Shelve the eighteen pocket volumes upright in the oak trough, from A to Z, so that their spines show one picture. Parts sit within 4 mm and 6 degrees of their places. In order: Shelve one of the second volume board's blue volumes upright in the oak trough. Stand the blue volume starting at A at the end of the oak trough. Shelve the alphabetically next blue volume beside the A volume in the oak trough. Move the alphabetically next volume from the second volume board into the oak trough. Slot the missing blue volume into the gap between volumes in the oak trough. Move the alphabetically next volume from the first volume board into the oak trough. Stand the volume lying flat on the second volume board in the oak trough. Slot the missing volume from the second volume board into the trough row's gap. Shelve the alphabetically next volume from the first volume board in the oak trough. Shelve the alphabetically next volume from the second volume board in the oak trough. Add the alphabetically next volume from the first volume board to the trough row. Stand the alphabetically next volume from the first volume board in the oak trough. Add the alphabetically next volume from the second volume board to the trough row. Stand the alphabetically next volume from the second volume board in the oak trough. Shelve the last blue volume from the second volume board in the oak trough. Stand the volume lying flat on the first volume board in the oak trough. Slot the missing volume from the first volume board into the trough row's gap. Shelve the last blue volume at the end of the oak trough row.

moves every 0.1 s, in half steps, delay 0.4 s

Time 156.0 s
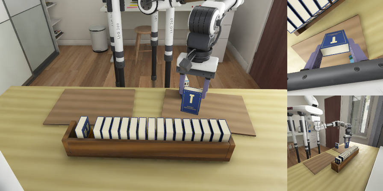C536 R535591378500600500409500541060e584527457

R366494462500560500500
R366500462500560500500
R367500463500558500500
R371500465498556501500
R381504467498552501500
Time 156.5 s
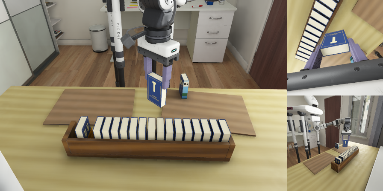C536 R505576370500600501438500578060e567521440

R393508470498546501500
R411512476500538500500
R428516480500532500500
R450520485498524501500
R468520490498516501500
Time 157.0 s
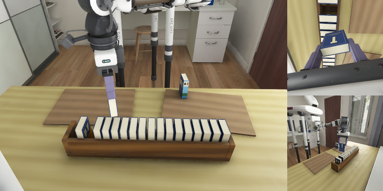C536 R473577362500600501482499598060e542524423

R483512496
R490506498
R496502498500500500500
hold
hold
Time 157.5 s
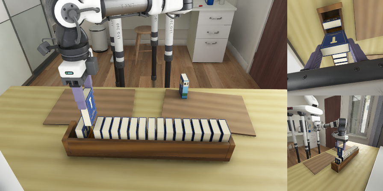C536 R458582358500600501504499600060e527527417

R501518502e507502499
R501538502500502500500
R502558499
R500568497
R500568497
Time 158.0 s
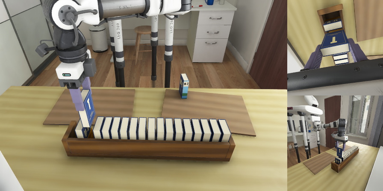C536 R457582357500600501505499600060e526528417

R499562498
R500554500
R499548498
R500538500
R500528500
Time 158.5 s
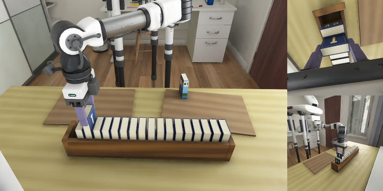C536 R457597357500600501505499600060e526534416

R501514502
hold
hold
R500500500500500500516
hold
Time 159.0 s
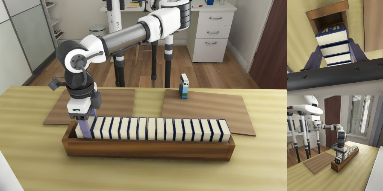C536 R457608357500600501505499600060e526539416

hold
hold
hold
hold
hold
hold
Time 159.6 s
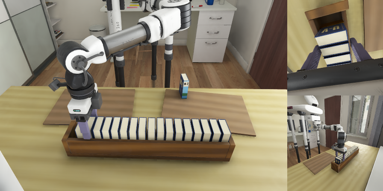C536 R457608357500600501505499600075e527540416

R500486500
R503470500
R513442510
R529428525
R556440547500498500500
R581466568501496502500
R600488581503494500500
R608496587
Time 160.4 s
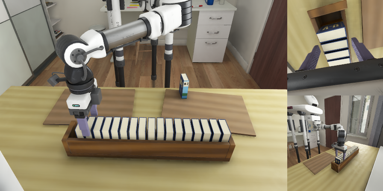C536 R458602358500600501505499600076e528537416

R609500591502496499500
R610502593500496500500
R612502592500496500500
R612502592503496500500
R612502592503496500500
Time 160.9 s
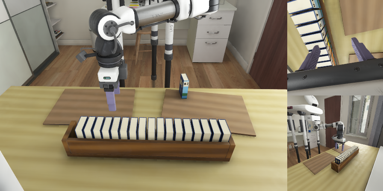C536 R478593374500600501503500600076e553530426

R610504593503496500500
R612508592502496499500
R610514590502496499500
R608522587502494499500
R598528582
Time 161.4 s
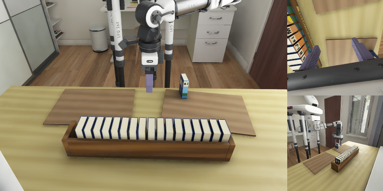C536 R506593397499600500499500600076e580527450

R580526566500496500500
R557522549e516518581
R533514527
R516506513
hold
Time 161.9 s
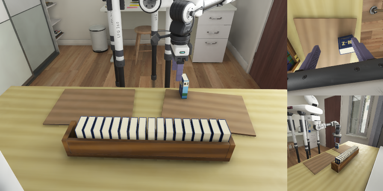C536 R533597418500600500495500600076e596528483

hold
hold
R499522498
R499542498502500499500
R499550498
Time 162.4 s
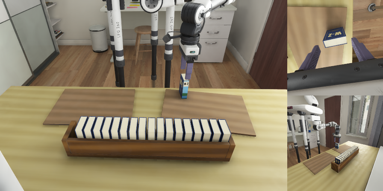C536 R541600425499600500494500600076e598531496

R502540499
R500522500
R500508500
hold
hold
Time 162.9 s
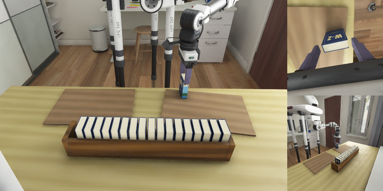C536 R541606425500600501494499600076e598534494

hold
R500500500500500500480
hold
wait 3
R500500500500500500493
hold
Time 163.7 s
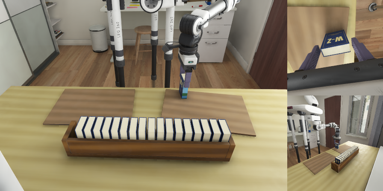C536 R541609425500600501494499600076e598535493

hold
R493488495500492500500
R484474487500484500500
R461444473500466500500
R441418458500448500500
R424400447500432500500
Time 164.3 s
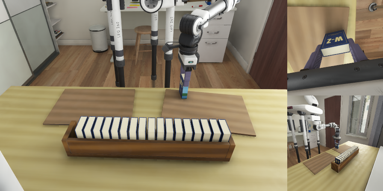C536 R541609425500600501494499600060e598535493

R417398442501426502500
R411406439500420503500
R405418434498416501500
R398444429500408500500
R390468423500402500500e421476388
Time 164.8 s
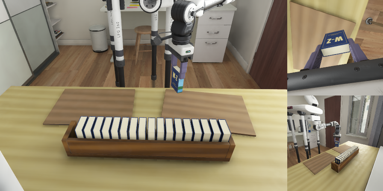C536 R530594417500600501461499592060e595527480

R389488421500398500500e417498389
R389498421500398500500e409496399
R390500420498398501500e406510404
R389500421497398500500e399514412
R390502420499398498500
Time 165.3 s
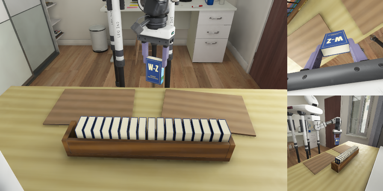C536 R506577401499600502408499540060e578513455

R390502420499398498500
R393500423500400500500
R400502428500406500500
R412508433499414498500
R421514441499424498500
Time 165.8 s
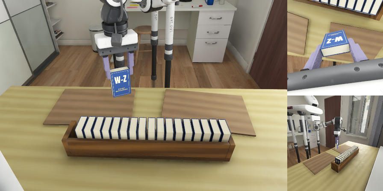C536 R477577381500600501411500455060e553515431

R439518452499440498500
R453522463499454498500
R470522473497468500500
R480518483498478501500
R492510491
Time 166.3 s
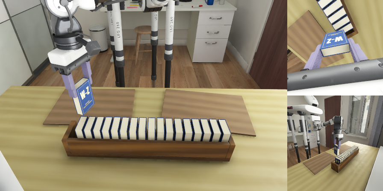C536 R452578364500600501469501405060e524515419

R497504497500496500500
R500502497
hold
hold
hold
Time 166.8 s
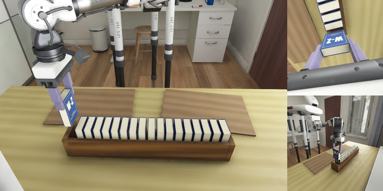C536 R444582358500600501495501400060e513519417

R504518502
R507538505
R505558503
R501564502
R497566497
R497564497
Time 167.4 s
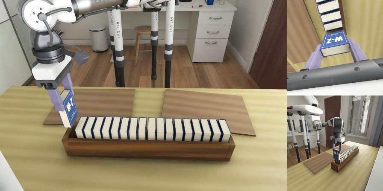C536 R444583358500600501495501400060e513520417

R497556497
R500548500
R500538500
R500528500
R500514500
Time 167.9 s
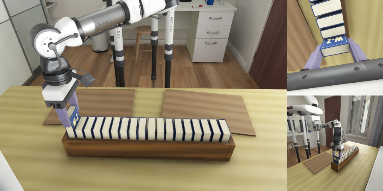C536 R445599358501600501495501400060e513527415

hold
hold
R500502500501500502516
hold
hold
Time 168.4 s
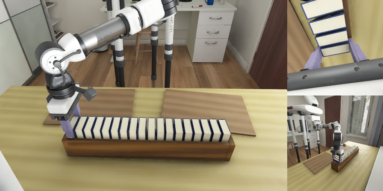C536 R445608358501600501495501400060e513531415

hold
hold
hold
hold
hold
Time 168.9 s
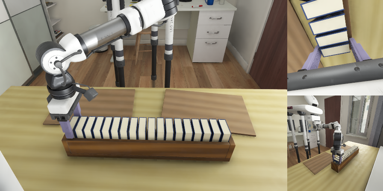C536 R445608358500600501495501400074e513532415

R500488500
R500470503
R501434507
R501402517
R502382543
R502380564
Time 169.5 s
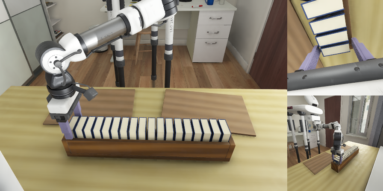C536 R445606358500600501495501400076e513531415

R504394576
R504416573502500499500
R503452553
R502484530
hold
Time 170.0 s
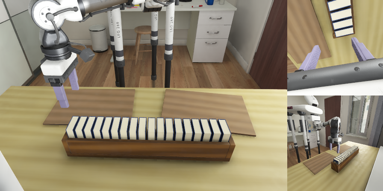C536 R445581367500600501495500400076e519517418

hold
hold
hold
hold
hold
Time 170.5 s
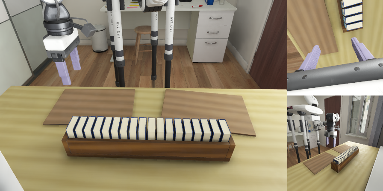C536 R446573376500600501495501400076e524509422

hold
hold
hold
hold
hold
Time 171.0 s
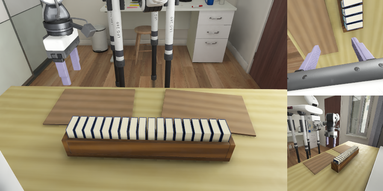C536 R446573377500600501495501400076e524509422

hold
hold
hold
hold
hold
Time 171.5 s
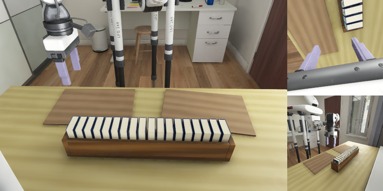C536 R446573377500600501495501400076e524509422

done
